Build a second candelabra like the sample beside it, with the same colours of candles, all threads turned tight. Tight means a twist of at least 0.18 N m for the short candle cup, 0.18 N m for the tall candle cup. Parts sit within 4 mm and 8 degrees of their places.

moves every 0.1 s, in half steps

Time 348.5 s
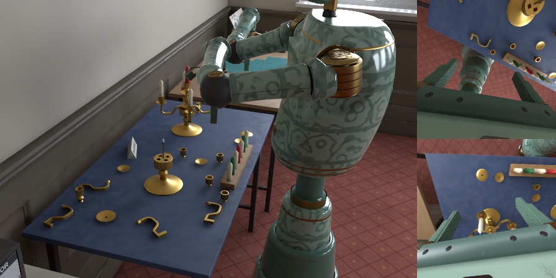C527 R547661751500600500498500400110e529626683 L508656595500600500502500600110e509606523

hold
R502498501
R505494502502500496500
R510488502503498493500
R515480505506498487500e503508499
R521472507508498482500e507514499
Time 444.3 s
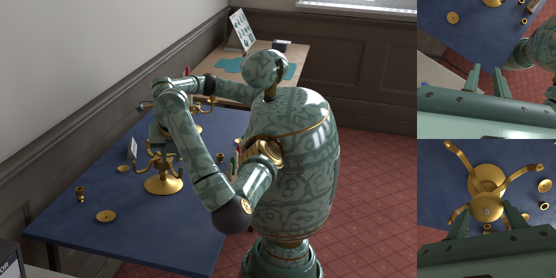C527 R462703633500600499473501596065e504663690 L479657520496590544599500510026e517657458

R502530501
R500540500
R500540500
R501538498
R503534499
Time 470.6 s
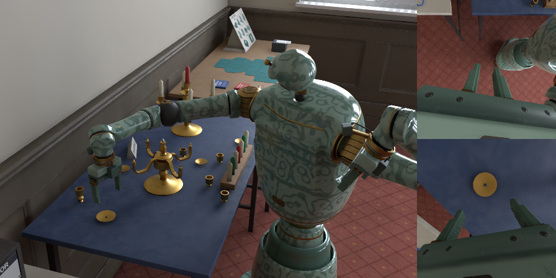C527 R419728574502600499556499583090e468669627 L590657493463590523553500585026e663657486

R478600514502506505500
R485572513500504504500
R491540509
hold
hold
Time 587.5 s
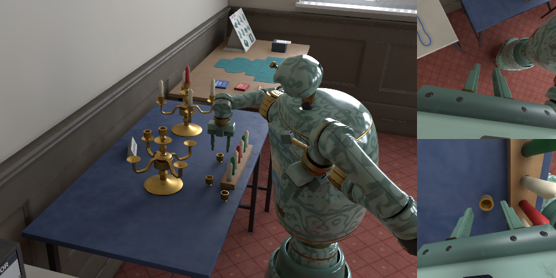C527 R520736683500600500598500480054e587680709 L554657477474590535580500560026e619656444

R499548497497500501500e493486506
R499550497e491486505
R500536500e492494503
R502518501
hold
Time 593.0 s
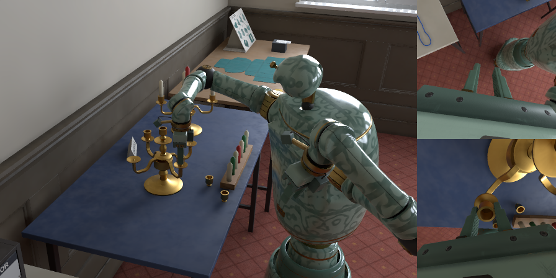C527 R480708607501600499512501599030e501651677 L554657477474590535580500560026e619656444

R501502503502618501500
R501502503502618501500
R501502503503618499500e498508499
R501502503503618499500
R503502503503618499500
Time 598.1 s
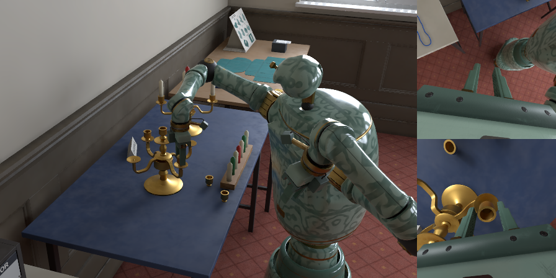C527 R480708608501600499537499407043e502643676 L554657477474590535580500560026e619657444

hold
hold
R502500501
R502500501500500500460
R502500501500500500460
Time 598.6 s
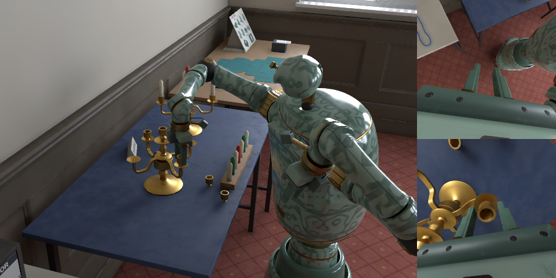C527 R480708608501600500543499410032e502643675 L554657477474590535580500560026e619657444

R500500500500500500468
hold
R499500502500526500500
R500500500500570500500
R500500500502602501500
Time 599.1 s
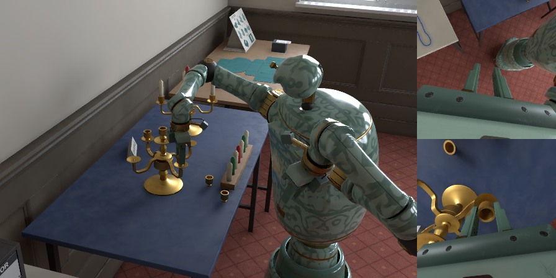C527 R480708607502600500522499402030e502644676 L554657477474590535580500560026e619657444

R500500500502614501500
R500500500502616501500e499506502
R500500500502616501500
R500500500502616501500
R500500500502616501500
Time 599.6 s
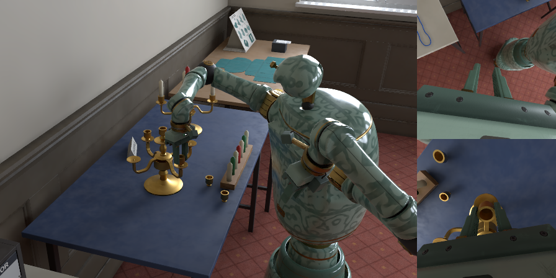C527 R480708608501600499427500431030e502647676 L554657478474590535580500560026e619656444

R500500500502616501500
R500500500502616501500
R500500500503616499500
R500500500503616499500
R499500497503616499500e496508498
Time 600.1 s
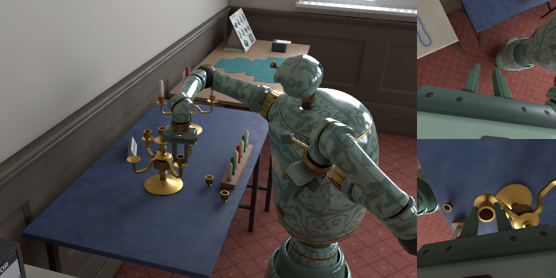C527 R480708608501600499404501528030e501650677 L554657477474590535580500560026e619656444

R499500497503616499500
R498500499502616501500
R500500500502616501500
R500500500502616501500
R500500500502616501500
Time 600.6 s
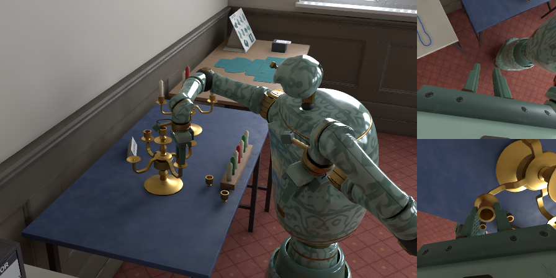C527 R480708607500600500476501597030e500654677 L554657477474590535580500560026e619657444

R500500500500616500500e497512497
R500500500501616498500
R500500500503616499500
R500500500503616499500
R500500500503616499500
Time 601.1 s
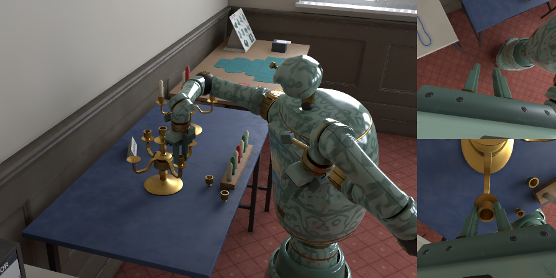C527 R480708607500600500572500570030e500658676 L554657477474590535580500560026e619657444

R500500500501616498500
R502500501501616498500
R502500501501616498500e500512500
R502502501501616498500
R502500501501616498500
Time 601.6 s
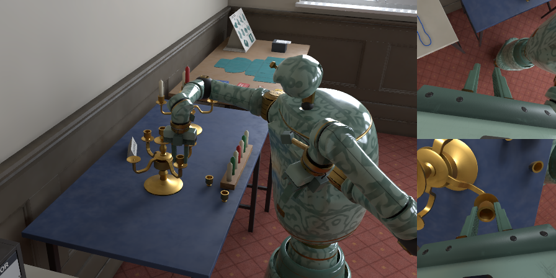C527 R480708607500600500596500473030e499662676 L554657477474590535580500560026e619656444

R502500501501596498500
R502500501501560498500
R502500501501530498500
R502500501501518498500e499516497
R502500501501510498500
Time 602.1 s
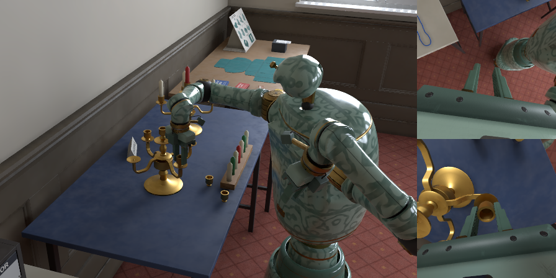C527 R480708607501600500570500428030e499665676 L554657477474590535580500560026e619656444

R502500501498504499500
hold
hold
R502500501499500497513
hold
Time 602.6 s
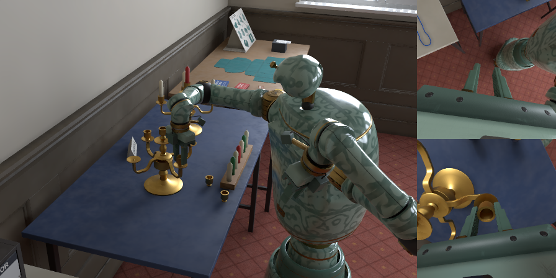C527 R480708607501600500568499427038e499666676 L554657477474590535580500560026e619656444

hold
R500500500500500500500
R500500500500492500500
R501498498500452500500
R500498500499410502500
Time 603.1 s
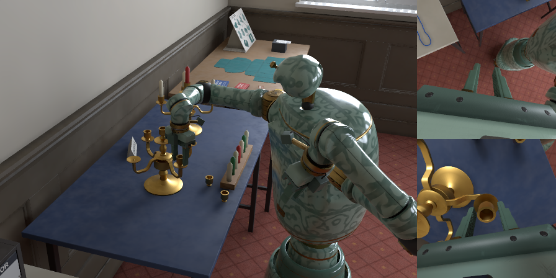C527 R480709607502600500578499437043e499666675 L554657477474590535580500560026e619656444

R502498501497388501500
R502500501498382499500
R500500500500382500500
R500500500500382500500
R500498500498382499500
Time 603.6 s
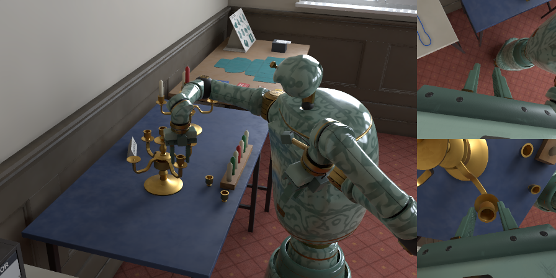C527 R480709607501600500594499535043e499661676 L554657477474590535580500560026e619656444

R502498501498382499500
R501500503497382501500
R500500500497382501500
R500498500500384500500
R500498500500384500500
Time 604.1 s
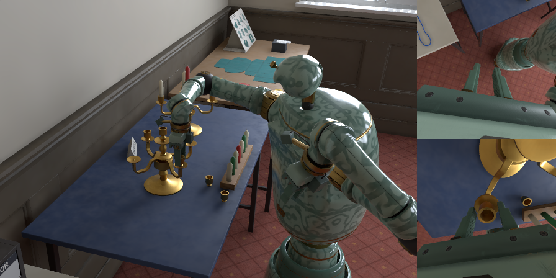C527 R480709607501600500515500599043e500656676 L554657477474590535580500560026e619656444

R500500500498384499500
R500500500498382499500
R502500501497382501500
R502498501497382501500
R501498503498382499500
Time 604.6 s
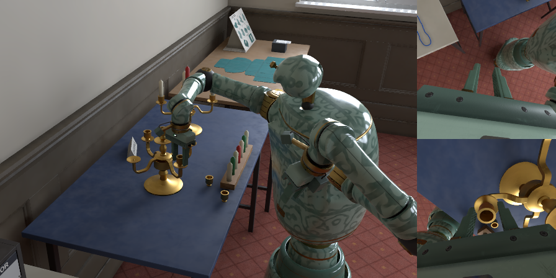C527 R480709607500600499421501562043e500653677 L554657477474590535580500560026e619656444

R500498500500382500500
R500500500500382500500
R500498500498384499500
R502500501498384499500
R502498501498382499500
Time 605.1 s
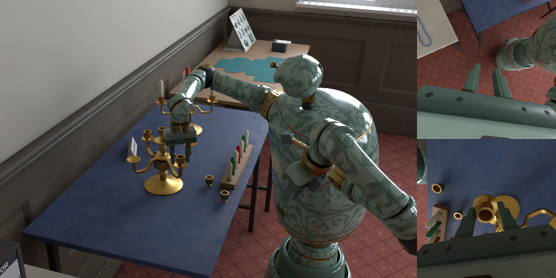C527 R480709607501600499407501462043e501650676 L554657477474590535580500560026e619656444

R502500501500382500500
R500498500498382499500
R500498500498384499500
R499498502498382499500e502482496
R499500502500382500500
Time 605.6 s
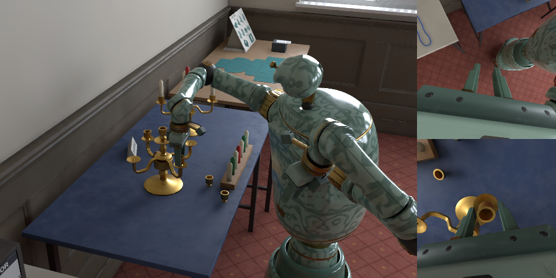C527 R480709607501600499488499401043e501646676 L554657477474590535580500560026e619657444

R502500501500390500500
R502498501500430500500
R502498501500472500500
hold
hold
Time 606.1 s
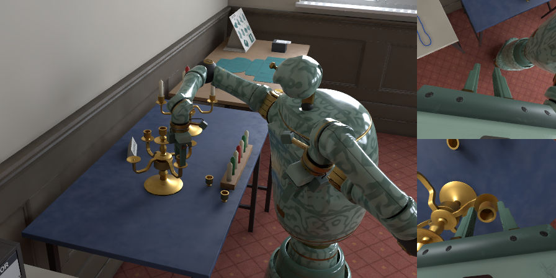C527 R480709607501600500540499408043e501644675 L554657477474590535580500560026e619657444

R500500500500502500460
R502500501500500500460
R502500501500500500470
hold
R501500503500508500500
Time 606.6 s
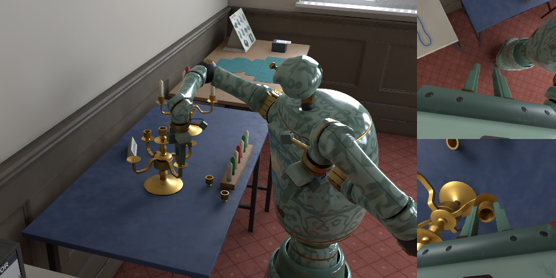C527 R480709607501600500540499408030e501644675 L554657477474590535580500560026e619657444

R502500501500546500500
R500500500500590500500
R500500500500612500500
R500500500502614501500
R500500500502616501500
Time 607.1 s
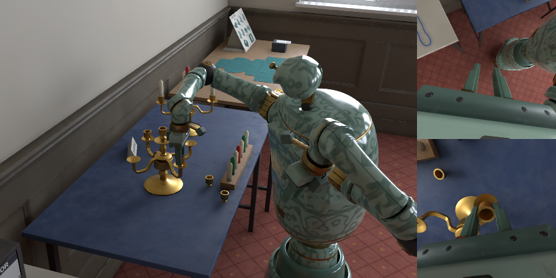C527 R480709607501600499468500405030e501647676 L554657478474590535580500560026e619657444

R500500500502616501500e499508502
R500500500502616501500
R500500500502616501500
R500500500502616501500
R501500498502616501500
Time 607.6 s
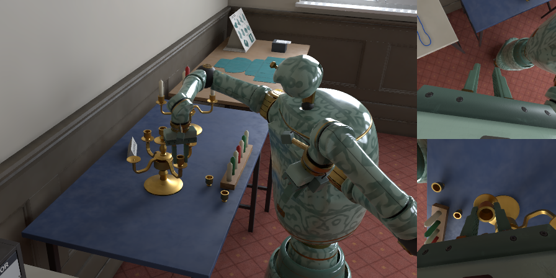C527 R480709608501600498402501480030e501650677 L554657478474590535580500560026e619656444

R501500498503616499500
R501500498503616499500
R500500500503616499500e497506497
R500500500503616499500
R500500500503616499500
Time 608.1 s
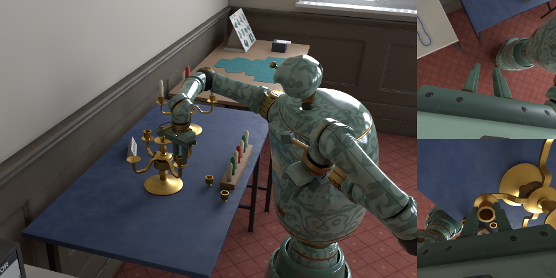C527 R480709607500600499434501575030e501653677 L554657477474590535580500560026e619656444

R500500500503616499500
R500500500503616499500
R500500500503616499500
R499500502503616499500
R499500502501616498500
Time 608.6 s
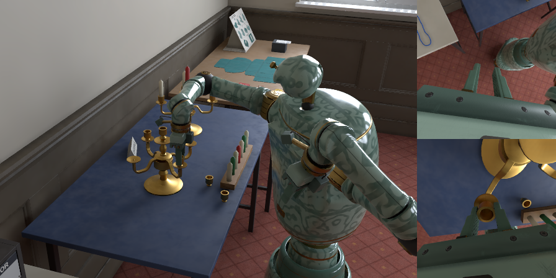C527 R480709607500600499531500595030e500658676 L554657477474590535580500560026e619656444

R499500502501616498500
R501502503503616499500
R501502503501616498500
R501500503501616498500
R501500503501616498500e499512497
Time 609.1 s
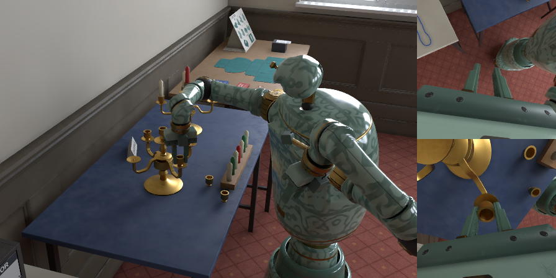C527 R480709607500600500598500521030e499663676 L554657477474590535580500560026e619656444

R501502503501616498500
R501502503501616498500
R503500503501610498500
R504500502501578498500
R504500502501542498500
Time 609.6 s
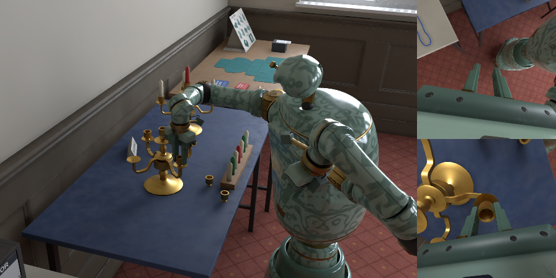C527 R480709607500600500574500433030e499667675 L553657477474590535580500560026e619656444

R504500502499522497500
R504500502499514497500e500520496
hold
hold
R502500501499500497500
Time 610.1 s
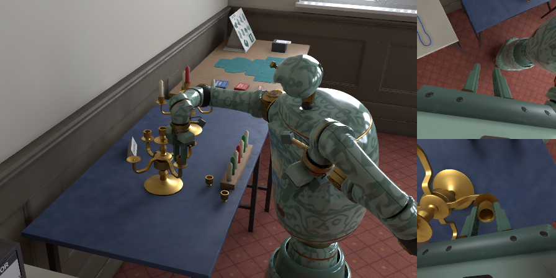C527 R480709607500600500566500424030e499670675 L554657477474590535580500560026e619656444

hold
R502500501499500497514
hold
R502500501
hold
R500500500500492500500
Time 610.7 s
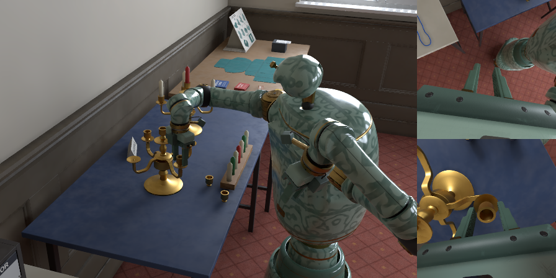C527 R480709607501600499566499424044e499670675 L554657477474590535580500560026e619656444

R500500500500452500500
R500498500500408500500
R502498501500386500500
R502498501497382501500
R500498500497382501500
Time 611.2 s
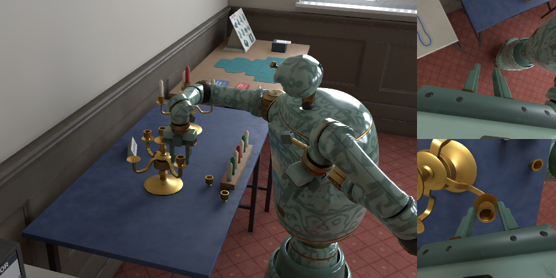C527 R480709607501600500599499490044e499665676 L554657477474590535580500560026e619656444

R500498500498382499500
R500498500500382500500
R500498500500382500500
R499498502497382501500
R502498501498382499500
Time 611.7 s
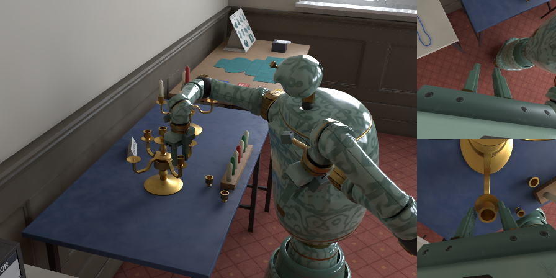C527 R480709607501600500557500582044e499660676 L554657477474590535580500560026e619656444

R502498501498382499500
R500498500497380501500
R499500502497382501500
R502500501500382500500
R500498500500382500500
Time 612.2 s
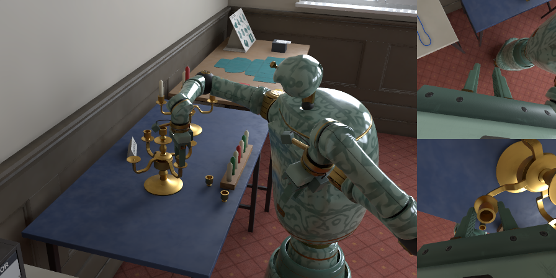C527 R480709607501600500455501589044e500656676 L554657478474590535580500560026e619656444

R500498500498382499500
R500498500498382499500
R502498501498382499500
R502498501497382501500
R502500501498382499500
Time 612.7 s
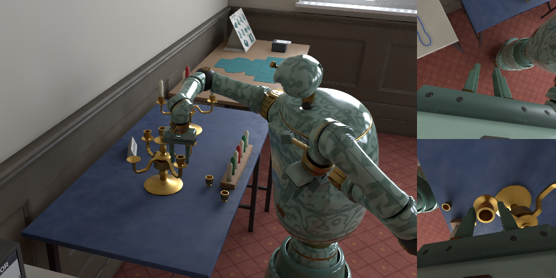C527 R480709607501600499400501505044e500652677 L554657477474590535580500560026e619656444

R500500500500382500500
R500498500500382500500
R500498500498380499500
R502498501498382499500
R501500503498384499500
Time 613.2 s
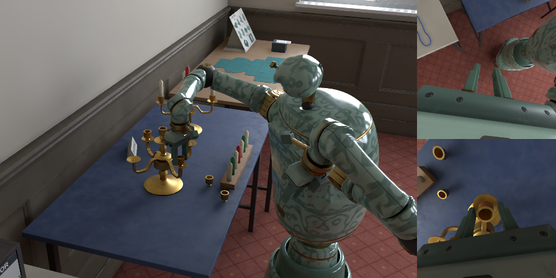C527 R480709607501600499448500415044e501649676 L554657477474590535580500560026e619656444

R499500502498382499500
R500500500498382499500
R502498501500388500500
R502498501500428500500e502482496
hold
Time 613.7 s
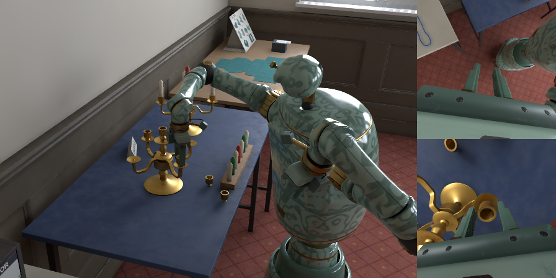C527 R480709607501600500538499408044e501645675 L554657477474590535580500560026e619656444

hold
hold
R500498500500500500460
R500498500500500500460
R502500501500500500465
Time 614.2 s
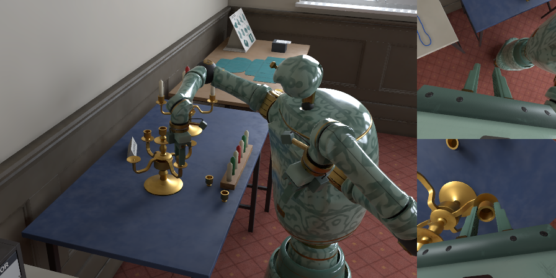C527 R480709607502600500540499408030e501645675 L554657477474590535580500560026e619656444

hold
R501500503500508500500
R499500502500550500500
R499500502502596501500
R500500500502620501500
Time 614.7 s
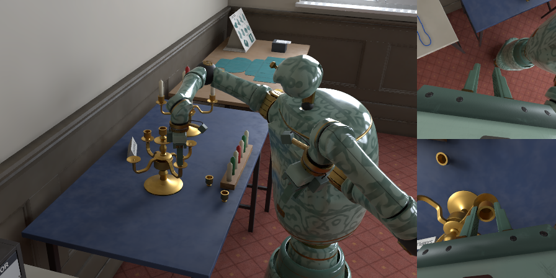C527 R480709607502600499495499400030e501646676 L554657477474590535580500560026e619656444

R500500500502622501500
R500500500502622501500
R500500500502624501500
R500500500502624501500
R500500500502624501500
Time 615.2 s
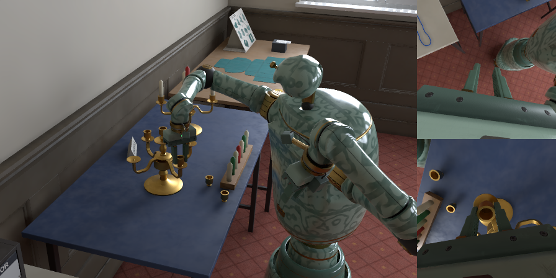C527 R480709608501600499409500459030e501650677 L554657478474590535580500560026e619656444

R500500500502624501500
R499500497503624499500
R499500497503624499500
R498500499502624501500
R498500499502624501500e498510499
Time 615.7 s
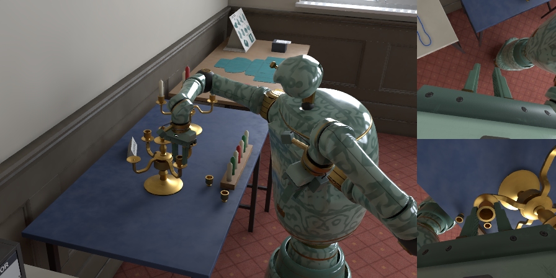C527 R480709607500600499423501564030e500654677 L554657477474590535580500560026e619656444

R498500499502624501500
R498500499502622501500
R497500501502624501500
R497500501502624501500
R497500501503624499500
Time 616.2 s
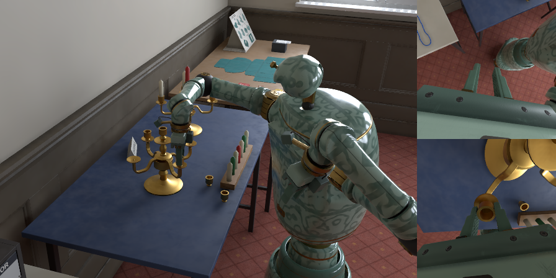C527 R480709607500600499523500597030e500659676 L554657477474590535580500560026e619656444

R497500501503624499500
R498500504503624499500
R498502504502624501500
R498502504503624499500e498514499
R502500501503624499500
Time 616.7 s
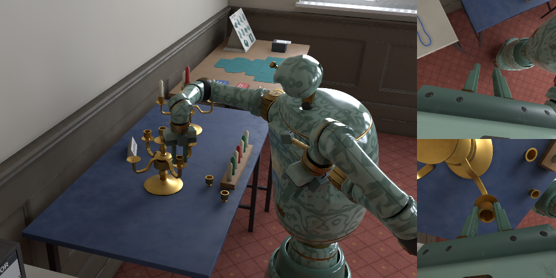C527 R479709607500600499597500524030e499663676 L554657477474590535580500560026e619656444

R502500501503620499500
R502500501501586498500
R502500501501546498500
R502500501501524498500
R501500498501516498500
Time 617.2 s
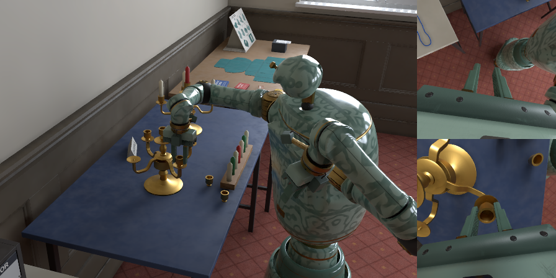C527 R479709608501600500595500469030e499666676 L554657478474590535580500560026e619657444

R501500498
hold
hold
R502500501498498499500
R504500502498494499500
R505500502
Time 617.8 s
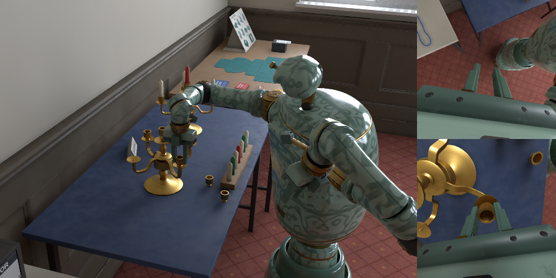C527 R480709608500600500595500469030e499667676 L554657477474590535580500560026e619657444

R507500503501496498500
hold
hold
R507500503501498498500
R507500503501496498500
R507500503
